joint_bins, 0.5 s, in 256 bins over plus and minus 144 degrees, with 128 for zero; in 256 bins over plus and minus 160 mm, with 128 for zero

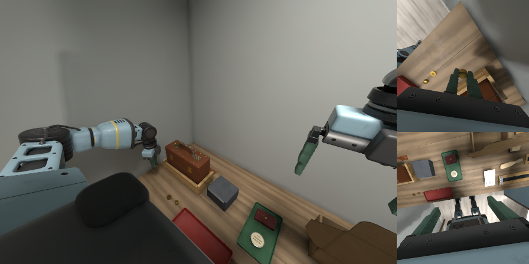R joints 126 20 -81 98 -63 103 -96, 360 -44 469, 0 0 -100, 0 -100 0, 110. L joints 72 85 -78 91 87 -74 132, 366 579 135, 0 1 -100, 82 58 0, 19. Torso joints 508. Base. Camera 96 56 657, 67 53 -51, 62 -78 0

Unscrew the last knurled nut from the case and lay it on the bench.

128 128 128 128 128 128 128 255 124 124 118 123 128 142 123 0 129 128 128 128
